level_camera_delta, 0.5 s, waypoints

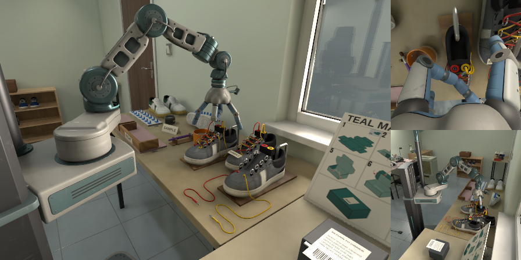R 92 311 899, -1 100 -1, -29 -1 -96, 0, tips 0 -7 127, 98 0 155, 0 8 127, -98 0 155. Base. Camera 456, 0 35 94, 100 0 0

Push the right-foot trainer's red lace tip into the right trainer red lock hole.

R508522508501500499500t500505495i501500500m500491492r500500500 B500500500
